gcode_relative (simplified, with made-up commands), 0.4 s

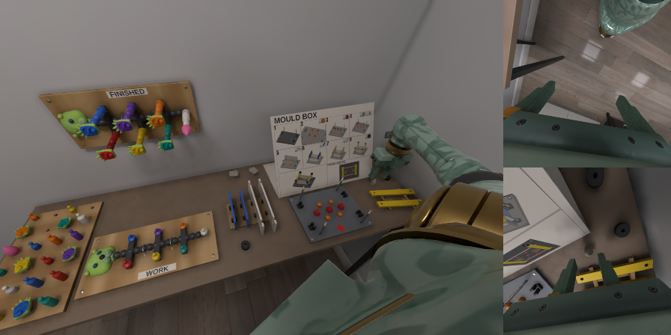R 247 -739 54, 1 1 -100, -57 -82 -1, 38. L 252 436 130, 2 -2 -100, -99 13 -2, 110. Base. Head -36 44. Camera 131 -48 581, 58 -42 -70, -59 -81 0

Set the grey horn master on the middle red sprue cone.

T1 G91 G1 X-0.1 Y-2.0 Z-1.3
